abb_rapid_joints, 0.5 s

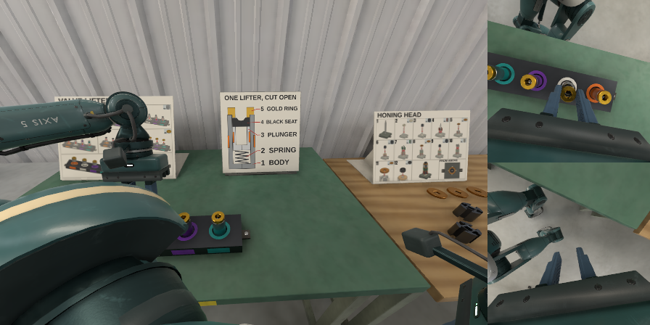R joints 96 37 -82 134 -78 95 17, 289 -100 66, 0 1 -100, 99 -17 0, 30. L joints 68 129 -57 137 -52 101 -122, 131 385 102, -25 -24 -94, -70 71 0, 28. Torso joints 286. Base. Head 42 33. Camera 95 59 384, 62 56 -54, 67 -74 0
T_ROB_R: MoveAbsJ [96.1,37.0,-81.6,133.5,-78.3,94.8,17.1], vmax, fine, tool0;
T_ROB_R: g_MoveTo 29.9;
T_ROB_L: MoveAbsJ [67.6,129.3,-56.9,137.3,-52.4,100.9,-121.6], vmax, fine, tool0;
T_ROB_L: g_MoveTo 28.2;
Set_torso [286.2];
Set_base [0.0,0.0,0.0];
Set_head [41.9,33.0];

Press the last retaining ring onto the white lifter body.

T_ROB_L: MoveAbsJ [67.1,130.5,-59.8,139.4,-54.4,97.9,-122.4], vmax, fine, tool0;
T_ROB_L: g_MoveTo 0.0;
Set_base [-0.1,-0.1,0.0];
